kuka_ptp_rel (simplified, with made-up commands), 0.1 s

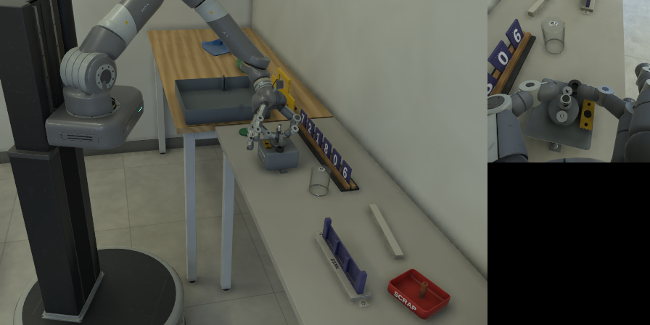R joints -64 51 -35 102 -51 58 -161, 603 141 107, 39 -71 -59, -86 -50 3, 24, tips 0 -26 158, 30 103 173, 0 22 160, -30 102 173. Torso joints 745. Base. Camera 590 -1248 829, -6 86 -51, 99 10 4

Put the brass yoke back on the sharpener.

GRIP(28.4)
SET_index({index_x 0.0, index_y 4.5, index_z -3.8})
SET_ring({ring_x 0.0, ring_y 4.8, ring_z -3.4})
